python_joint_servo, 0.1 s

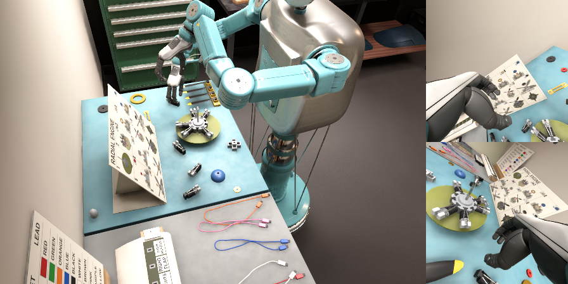R joints 36 45 -38 111 59 -66 -6, 462 -176 87, -1 2 -100, 65 76 1, 36, tips 15 21 124, 21 72 125, 4 72 125. L joints 94 6 -68 95 50 -114 85, 500 -3 323, 0 0 -100, -98 -22 0, 52, tips 15 -13 125, 21 -80 125, 4 -80 125. Torso joints 335. Base. Camera 627 930 962, -20 -66 -72, -96 27 2
right.servo_j([0.631, 0.781, -0.670, 1.944, 1.032, -1.160, -0.105])
right.gripper.move(0.036)
right.move_thumb(0.015, 0.021, 0.124)
right.move_index(0.021, 0.072, 0.125)
right.move_middle(0.004, 0.072, 0.125)
left.servo_j([1.641, 0.108, -1.188, 1.663, 0.870, -1.992, 1.486])
left.gripper.move(0.052)
left.move_thumb(0.015, -0.013, 0.125)
left.move_index(0.021, -0.080, 0.125)
left.move_middle(0.004, -0.080, 0.125)
torso.move(0.335)
base.move(0.000, 0.000, 0.000)

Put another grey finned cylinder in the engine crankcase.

right.servo_j([0.560, 0.861, -0.622, 1.934, 1.013, -1.096, -0.078])
right.gripper.move(0.037)
right.move_middle(0.004, 0.073, 0.125)
left.move_thumb(0.016, -0.013, 0.124)
left.move_index(0.020, -0.080, 0.126)
left.move_middle(0.004, -0.080, 0.126)
